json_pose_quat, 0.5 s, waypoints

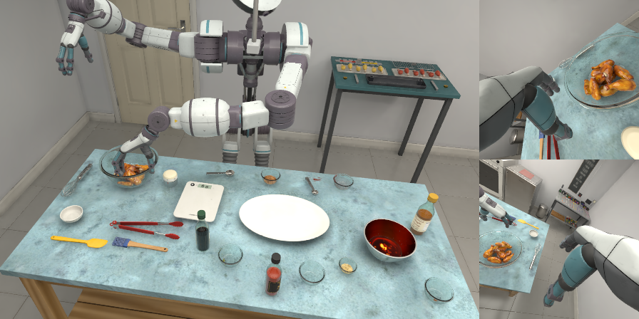R 192 -738 450, 1 0 -100, 94 -34 1, 119, tips 21 -14 152, 30 130 154, 6 130 155. L 529 -467 157, 20 1 -98, -6 100 0, 96, tips 22 1 153, 29 -116 155, 6 -116 154. Base. Camera 1627 -94 1060, -79 3 -61, 1 100 3
{"right": {"position": [0.192, -0.738, 0.450], "rotation": [0.003, 0.817, 0.576, 0.003], "gripper": 0.119, "thumb": [0.021, -0.014, 0.152], "index": [0.030, 0.130, 0.154], "middle": [0.006, 0.130, 0.155]}, "left": {"position": [0.529, -0.467, 0.157], "rotation": [0.101, -0.028, 0.994, 0.003], "gripper": 0.096, "thumb": [0.022, 0.001, 0.153], "index": [0.029, -0.116, 0.155], "middle": [0.006, -0.116, 0.154]}, "base": [0.000, 0.000, 0.000]}

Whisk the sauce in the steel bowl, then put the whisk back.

{"right": {"position": [0.192, -0.740, 0.449], "rotation": [0.002, 0.817, 0.576, 0.004]}, "left": {"position": [0.529, -0.469, 0.157], "rotation": [0.101, -0.028, 0.994, 0.004], "gripper": 0.097, "thumb": [0.022, 0.000, 0.153], "middle": [0.006, -0.117, 0.154]}, "base": [-0.008, -0.049, -0.066]}
